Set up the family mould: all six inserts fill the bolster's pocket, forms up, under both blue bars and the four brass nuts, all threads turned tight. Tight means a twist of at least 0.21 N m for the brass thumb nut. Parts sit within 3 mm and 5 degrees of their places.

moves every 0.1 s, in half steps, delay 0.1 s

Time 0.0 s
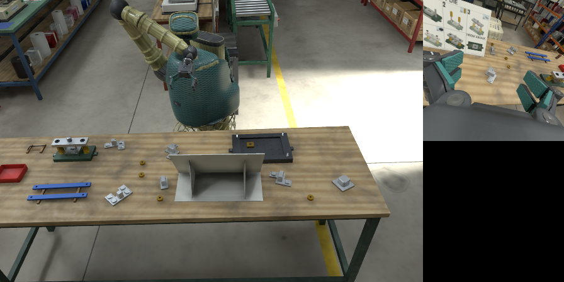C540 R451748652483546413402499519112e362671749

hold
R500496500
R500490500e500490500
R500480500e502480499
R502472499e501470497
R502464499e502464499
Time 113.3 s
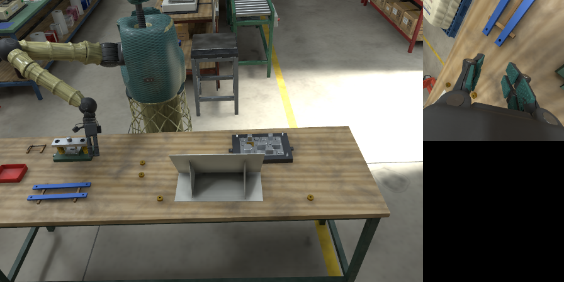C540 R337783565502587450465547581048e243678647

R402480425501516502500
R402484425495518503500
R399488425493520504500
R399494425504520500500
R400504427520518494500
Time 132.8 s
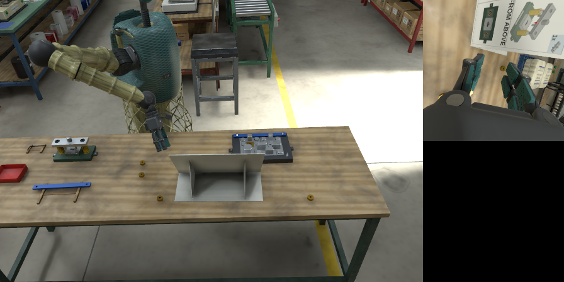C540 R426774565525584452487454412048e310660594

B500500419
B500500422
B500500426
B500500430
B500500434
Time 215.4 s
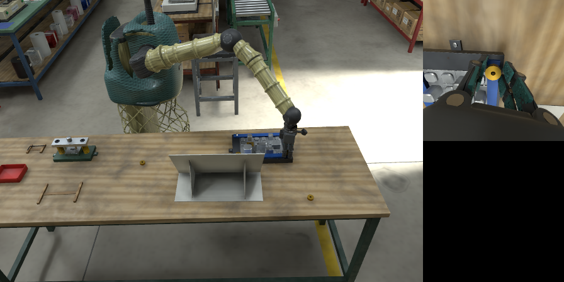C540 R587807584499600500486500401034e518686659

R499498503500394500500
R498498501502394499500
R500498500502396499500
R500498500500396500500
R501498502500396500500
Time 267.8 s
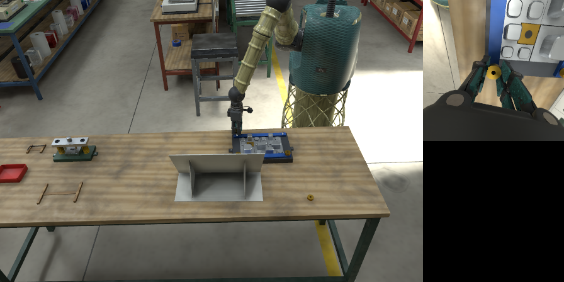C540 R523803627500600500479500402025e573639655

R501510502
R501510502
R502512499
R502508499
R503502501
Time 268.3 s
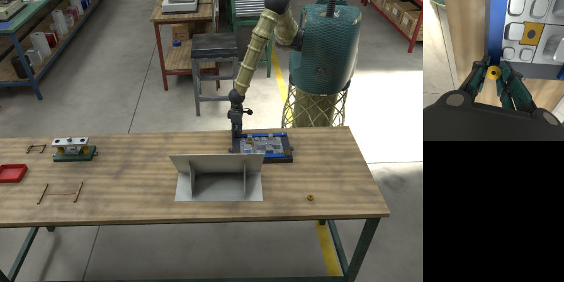C540 R523805627499600500479500402025e572641654

R502498499500500500500
hold
hold
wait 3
R503498501500500500510
R503498501500498500509
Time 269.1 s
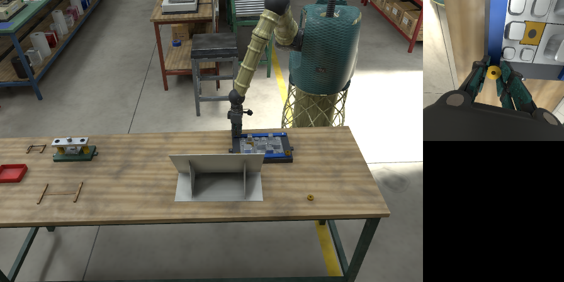C540 R523806627499600500479500402025e572641654

hold
R500500500499498498487
R500500500
R500500500500508500500
R502500499500548500500
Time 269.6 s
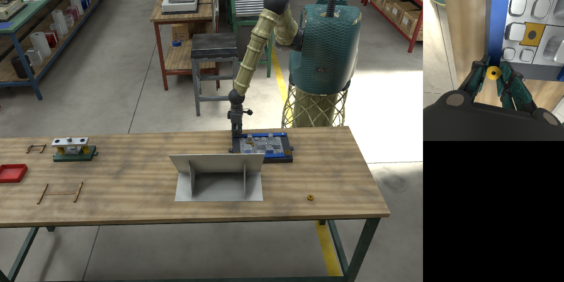C540 R523806627500600500480500402026e570640655

R502502499500588500500
R502502499500606500500
R503502501500610500500
R503504501500610500500
R501504502502608499500e570542457
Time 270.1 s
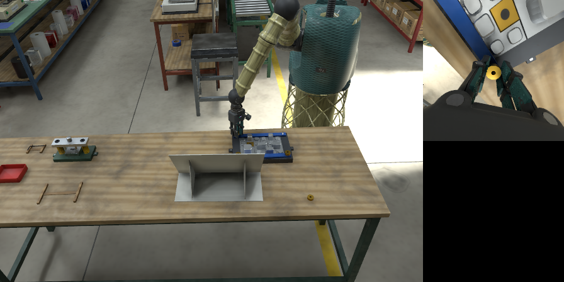C540 R523806627500600499413499450025e588648644

R501504502503608501500
R501504502503608501500
R503504501500606500500e556544469
R503504501500606500500
R501504502500608500500
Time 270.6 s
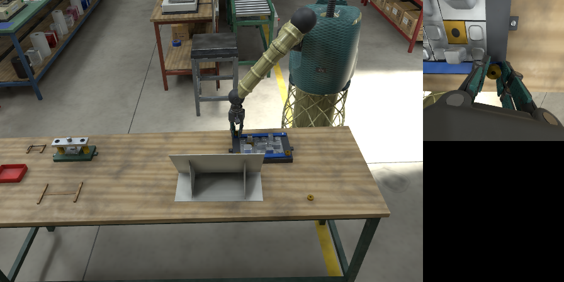C540 R523806627500600500407500537025e601657637

R503504501502608499500
R503504501502604499500e512514492
R503504501500598500500e502502499
R501504502500594500500e498496501
R503504501500594500500e497500499
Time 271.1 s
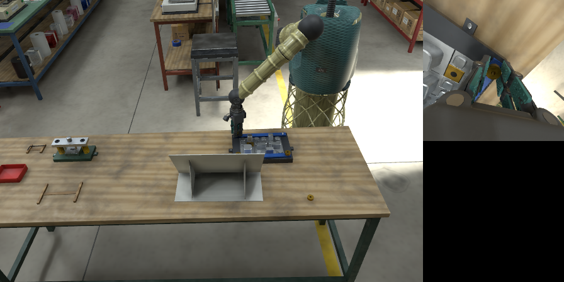C540 R523806627499600500477500597025e609663633

R503504501499596498500e501504497
R503502501499596498500e496500500
R503502501499594498500e502504499
R503502501499594498500e492496503
R503502501500594500500e497502499
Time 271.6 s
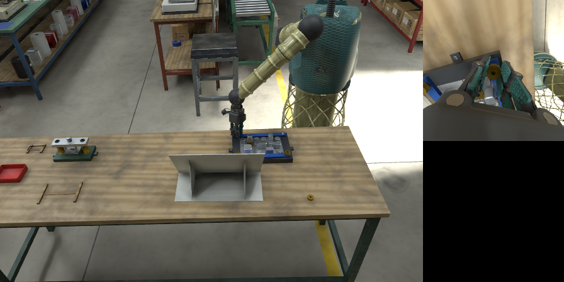C540 R523806627499600500567501574025e609663633

R503502501500594500500e496498500
R502502499499594498500e496500500
R502502499499594498500e499504498
R502502499500594500500e496498500
R502502499500594500500
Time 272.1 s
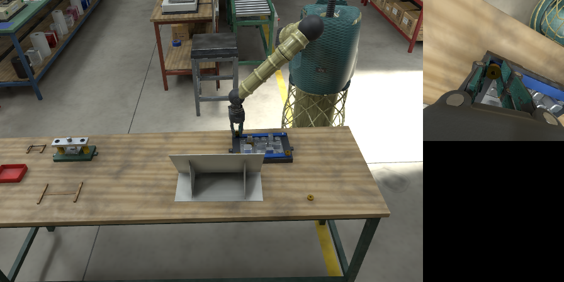C540 R523806627499600500600501496025e609663633

R502502499499594498500e499504498
R502502499499594498500e494500502
R500504500499594498500e496500500
R502502499499592498510e492496503
R502502499500570500509e488494503
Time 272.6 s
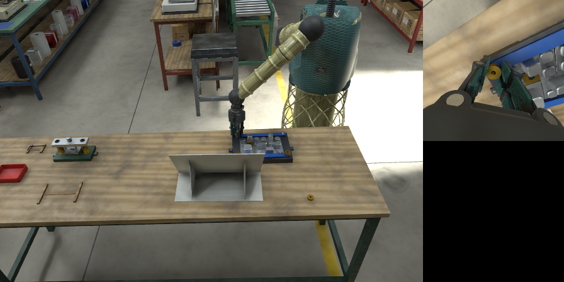C540 R523806627499600500561500421025e609664633

R501502502500534500500e484488505
R499500503500484500500e461466518
R500498500500436500500e448456526
R500498500500410500500
R502498499500398500500e447460529
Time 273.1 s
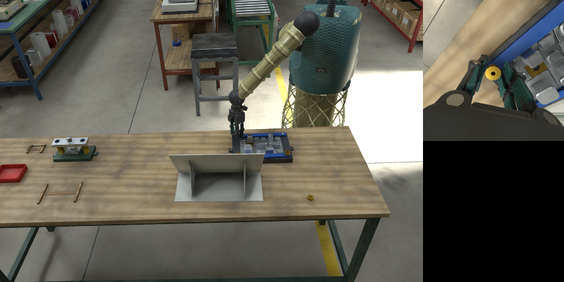C540 R523806627499600500566500425034e600656637

R502498499500394500500
R500498500500394500500e435458535
R501500502500396500500
R500498500500402500500
R500498500500406500500
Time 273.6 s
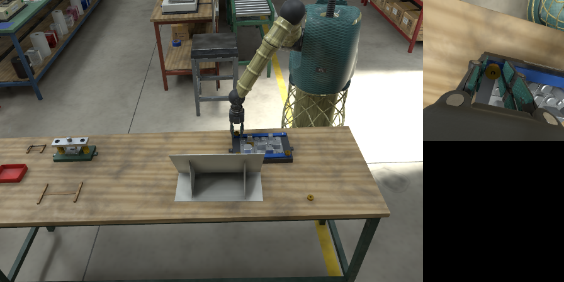C540 R523806627499600500600501504034e587647644

R502498499500402500500
R501500502500396500500e440476536
R500498500500394500500e436476541
R500498500500394500500
R502498499500394500500e441484538
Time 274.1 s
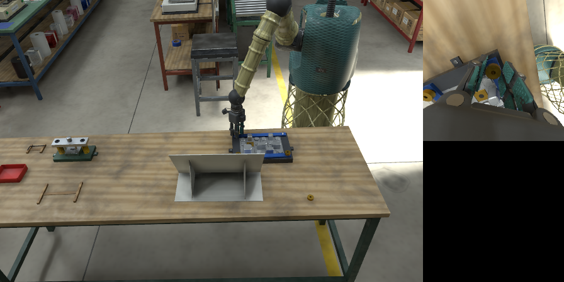C540 R523806627500600500556500583034e572641653

R503498501500396500500
R500500500498398501500
R500500500500400500500
R500498500500400500500
R503498501500400500500
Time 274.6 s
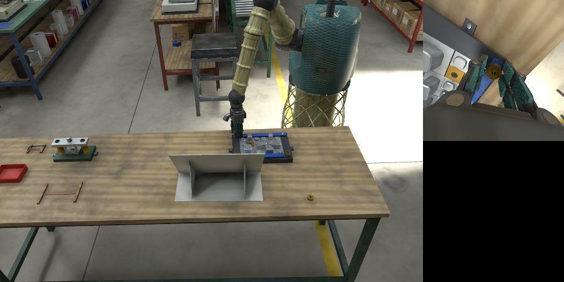C540 R523806627500600500454500589034e558638663

R503498501500400500500
R501500502500400500500
R500500500500398500500
R500500500500400500500
R502498499498400501500
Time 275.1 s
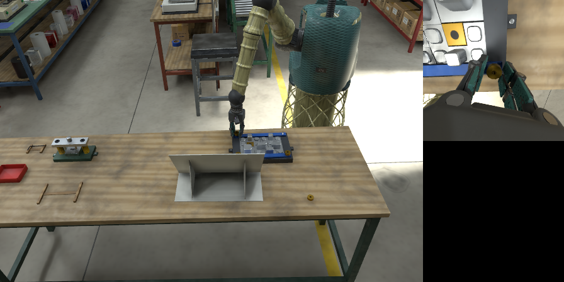C540 R523806627500600500403500524034e558638663

R500498500498398501500
R501498502501400502500
R501500502501400502500
R502500499500398500500
R500500500500398500500
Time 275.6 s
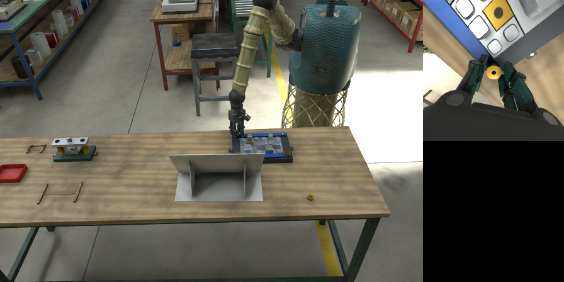C540 R524806627499600500430499428034e558638663

R500498500500400500500
R500498500501400502500
R502498499501400502500
R503500501500398500500
R501500502500410500487
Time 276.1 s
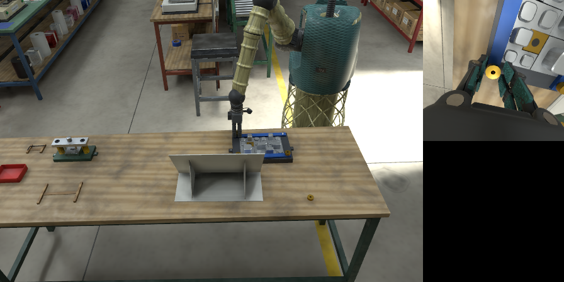C540 R524806627499600500517500401034e558638663

R498500501500448500500
hold
R503498501500498500500
hold
R503498501500500500495
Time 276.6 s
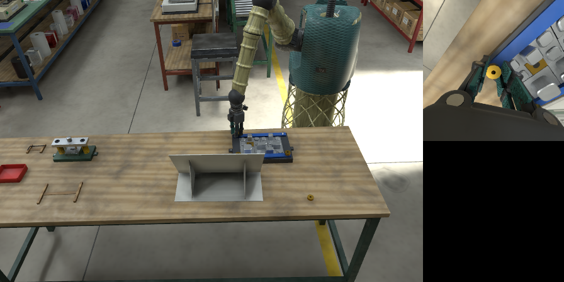C540 R523806627499600500548500412026e558638663

hold
hold
hold
R503498501502546499500
R503500501502592499500
R504500500500610500500
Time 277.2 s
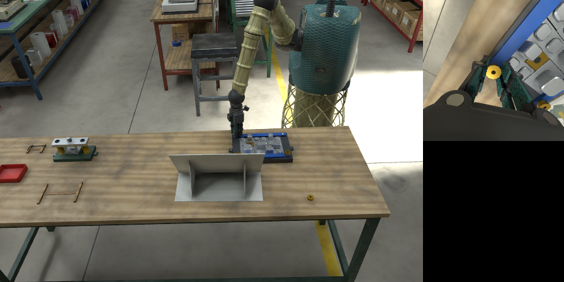C540 R523806627500600500527500404026e560638661

R503500501500610500500
R503500501500610500500
R503500501500612500500
R503500501500610500500
R503500501500610500500
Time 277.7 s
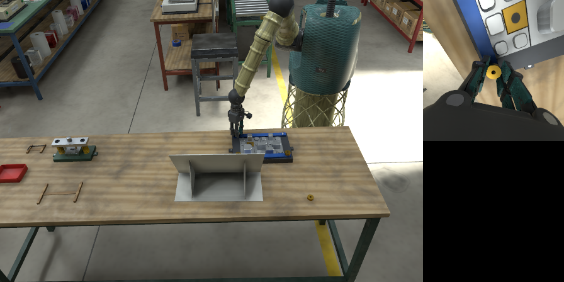C540 R523806627500600500433500426025e576642651

R503500501502610499500
R503500501502610499500
R503500501500610500500e570542462
R503500501500610500500
R503500501502610499500
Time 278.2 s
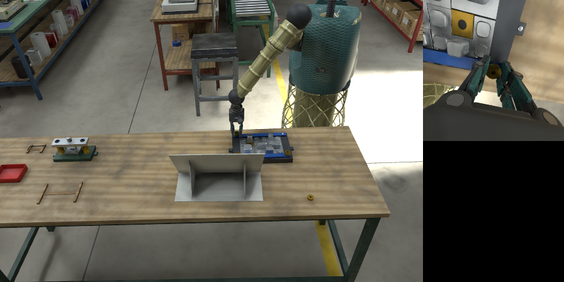C540 R523806627500600499402500518025e595652640

R503500501502610499500e555542471
R503500501500608500500
R503500501500608500500
R503500501502602499500e516516492
R503500501500596500500e502504499
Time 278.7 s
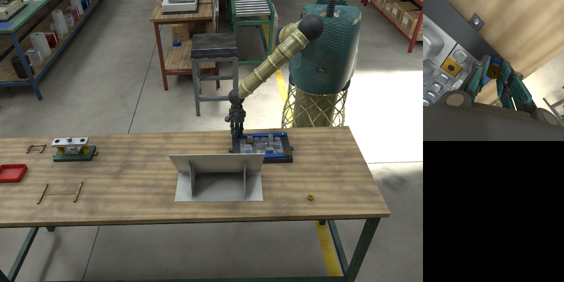C540 R523806627499600500462500593025e609663633

R501500502500592500500e502502499
R503500501500592500500e498498501
R503500501499592498500
R503500501499592498500e494498502
R503500501500592500500e498498501
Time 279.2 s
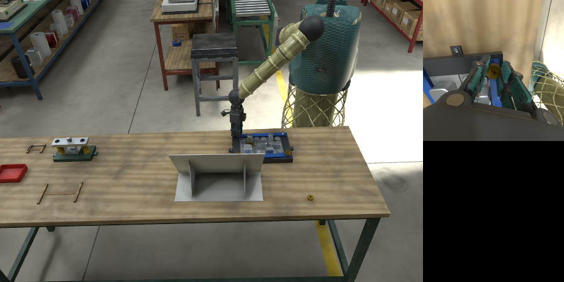C540 R523806627499600500545500589025e610664632

R503500501500590500500e497496502
R503500501499592498500e496498500
R503500501499592498500e502504499
R503500501499592498500e497498502
R503500501500592500500e502502499
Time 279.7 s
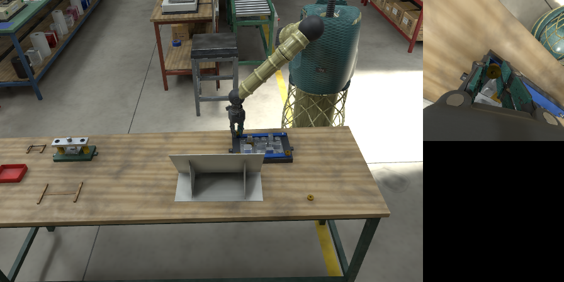C540 R523806627499600500596501526025e609664633

R503500501499592498500e494496502
R503500501499592498500e496498500
R503500501499592498500e500500500
R503500501499592498500e496496500
R503500501499592498500e501504497
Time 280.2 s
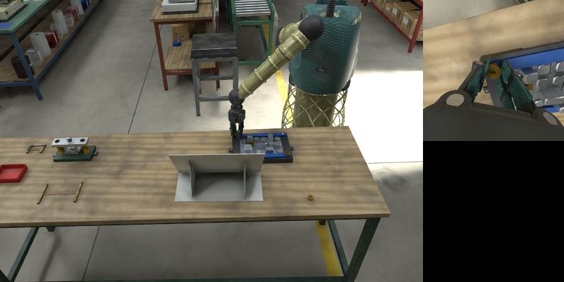C540 R523806627499600500584501445025e609664633

R503500501501590497500e492496503
R503500501501588497510e497498502
R503500501499562498508e497498502
Re485486507
R500498500500474500500e458462520
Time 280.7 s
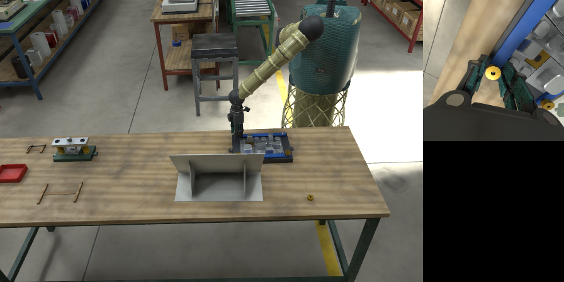C540 R524806627499600500529500404034e608663633

R498498501500428500500e447454525
R498498501500402500500e446456528
R502498499500394500500e446458530
R502498499500390500500e441460534
R500498500500390500500e437460536
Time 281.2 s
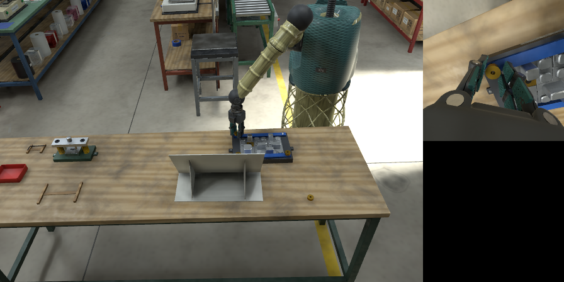C540 R524806627500600500587500450034e596653639

R500498500500396500500e439464535
R500500500501404502500
R502498499501406502500
R503498501500400500500
R500498500500394500500e432474542
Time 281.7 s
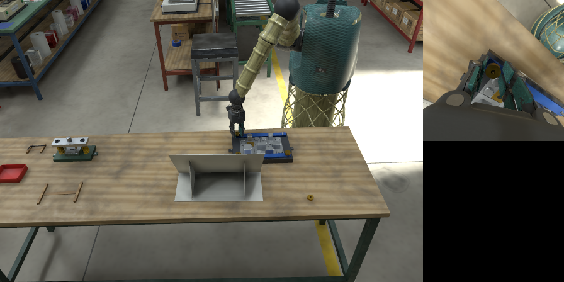C540 R524806627499600501591501541034e582645648

R498500501500392500500
R500500500500392500500e435482540
R504498500500390500500
R503498501500390500500e441488538
R501500502500394500500e453492530
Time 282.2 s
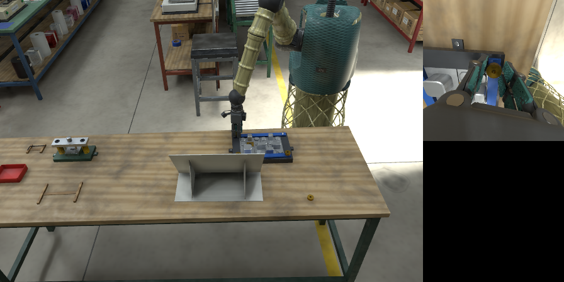C540 R524806627499600500512500599034e565639658

R499500498500396500500
R500500500500396500500
R503498501500396500500
R503498501500396500500
R500498500500396500500
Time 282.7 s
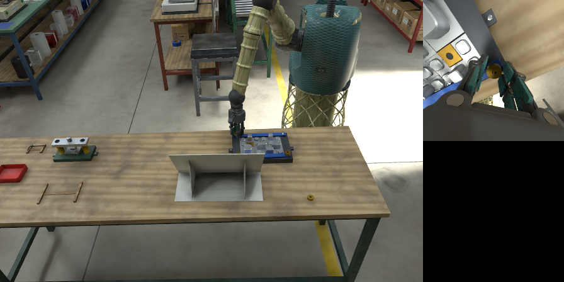C540 R524806627500600500418500557034e558638663

R500500500500396500500
R500500500500396500500
R501500502500396500500
R501498502500396500500
R500498500501396502500
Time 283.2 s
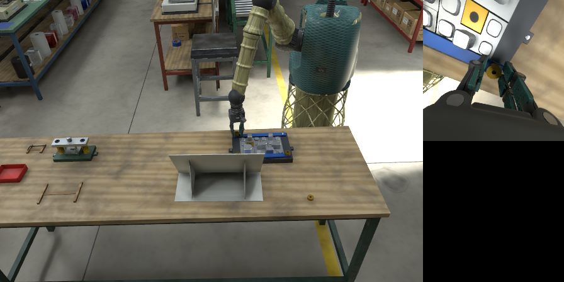C540 R523806627500600500404500474034e558638663

R502500499501396502500
R502500499500394500500
R500500500500396500500
R500498500500396500500
R503498501500396500500
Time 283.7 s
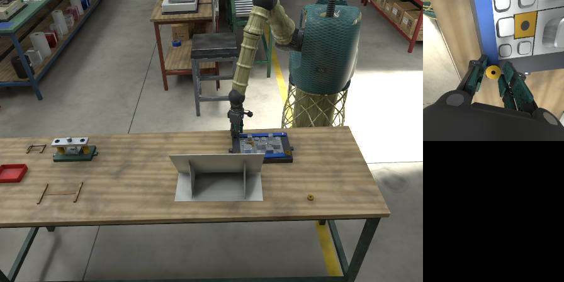C540 R523806627499600500468500405034e558638662

R502498499500396500500
R500500500500394500500
R500500500500412500487
R500500500500450500500
hold
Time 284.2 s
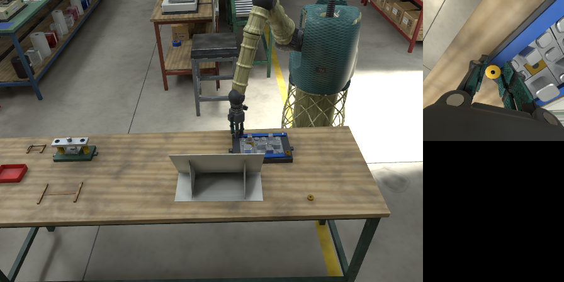C540 R523806627500600500554500416025e558638663

hold
hold
hold
R503500501500546500500
R503500501500592500500
R503500501500608500500
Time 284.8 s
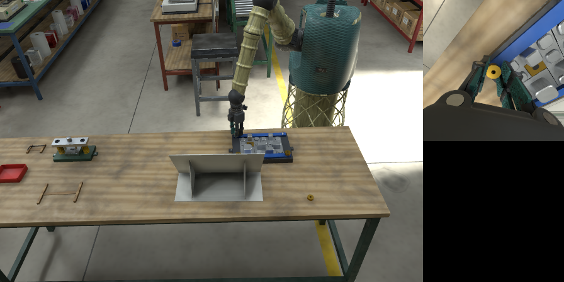C540 R523806627500600500535500406025e563639660

R503500501500610500500
R503500501500610500500
R503500501500608500500
R503500501500610500500
R503500501500610500500
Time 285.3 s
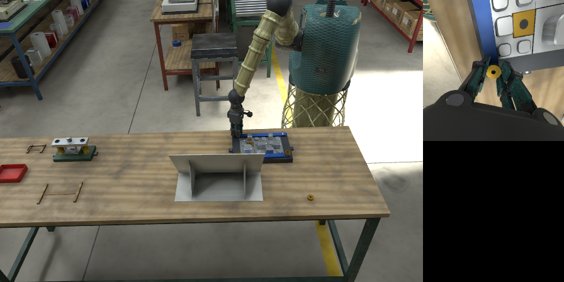C540 R523806627500600500447500415025e576642651

R503500501502608499500
R503500501502608499500
R503500501503610501500
R503500501503610501500
R503500501500610500500e559542469
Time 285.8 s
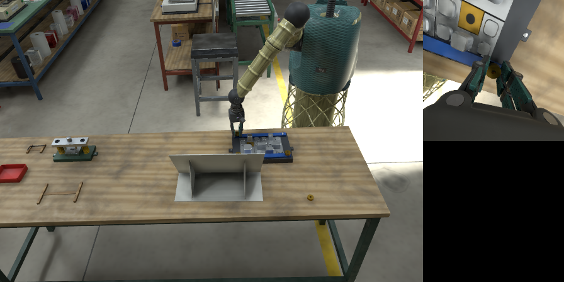C540 R523806627500600500401500510025e599655638

R503500501500610500500
R501500502500608500500
R503500501502606499500
R503500501502602499500e515514493
R503500501500594500500e502502499
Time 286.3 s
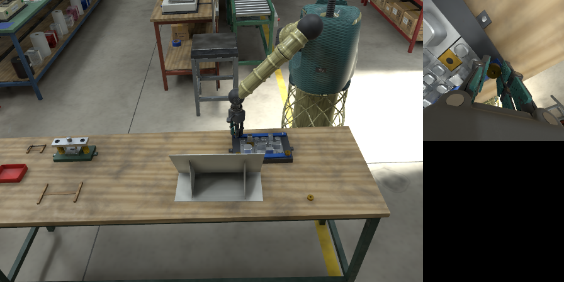C540 R523806627500600500447500585025e609663633

R503500501500592500500e504500500
R503500501500590500500e497496502
R503500501500590500500e500502500
R503500501499590498500e494496502
R503500501499590498500e497500499
